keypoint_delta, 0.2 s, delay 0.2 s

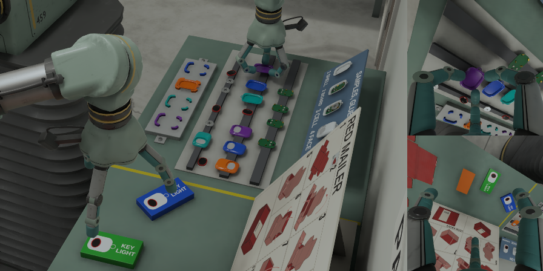R -118 726 687, 0 100 0, 36 0 93, 142, tips 0 -82 147, 71 41 147, -71 41 147. L 164 931 1294, 1 100 0, 73 0 -68, 38, tips 0 26 132, 24 -14 133, -23 -13 133. Camera 946, 1 66 75, 100 -2 0

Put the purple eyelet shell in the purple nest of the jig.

R500500500500500500500500500 L500495500489499511511499490t500498499i496502498m503501498
